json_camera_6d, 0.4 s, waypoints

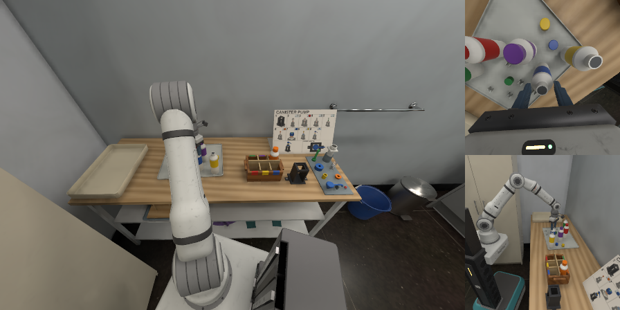R -209 -23 894, 0 73 68, 77 43 -47, 47. Base. Head -72 43. Camera 750, 0 -73 -68
{"arm": {"position": [-0.209, -0.023, 0.894], "rotation": [0.634, -0.527, 0.566, 0.773, 0.430, -0.466], "gripper": 0.047}, "base": [0.000, 0.000, 0.000], "head": [-1.258, 0.751]}

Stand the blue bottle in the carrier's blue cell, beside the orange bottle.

{"arm": {"position": [-0.209, -0.023, 0.893], "rotation": [0.634, -0.527, 0.566, 0.773, 0.430, -0.465], "gripper": 0.000}, "base": [0.000, 0.000, 0.000], "head": [-1.258, 0.751]}
